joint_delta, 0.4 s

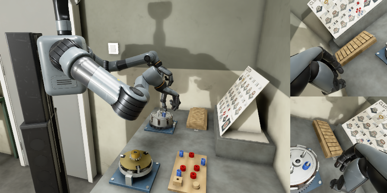R joints 43 46 -63 119 23 -78 72, 541 -51 154, 1 -1 -100, 99 12 1, 30, tips 16 23 124, 26 70 125, 6 70 125, -13 40 66. L joints 29 53 -23 104 59 -68 4, 625 255 204, 0 1 -100, -86 51 0, 13, tips 17 -32 124, 25 -62 124, 6 -61 124, -13 -40 66. Torso joints 715. Base. Camera 193 -963 524, 22 93 -30, 97 -23 -1

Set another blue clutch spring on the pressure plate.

R412686586534564622451501t500500500i500500500m500500500r500500500 L501500500500500499501501t500500500i500500500m500500500r500500500
